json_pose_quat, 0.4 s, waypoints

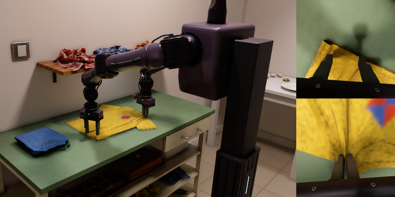R 585 -195 794, 0 0 -100, 100 0 0, 6. L 593 193 811, -1 -2 -100, 93 36 -2, 52. Base. Camera -550 1043 1492, 63 -70 -33, -73 -68 4
{"right": {"position": [0.585, -0.195, 0.794], "rotation": [0.002, 0.707, 0.707, 0.002], "gripper": 0.006}, "left": {"position": [0.593, 0.193, 0.811], "rotation": [0.001, 0.565, 0.825, -0.013], "gripper": 0.052}, "base": [0.000, 0.000, 0.000]}

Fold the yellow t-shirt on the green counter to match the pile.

{"right": {"position": [0.584, -0.195, 0.792], "rotation": [0.001, 0.707, 0.707, 0.001], "gripper": 0.007}, "left": {"position": [0.589, 0.193, 0.811], "rotation": [-0.001, 0.435, 0.900, -0.028], "gripper": 0.048}}
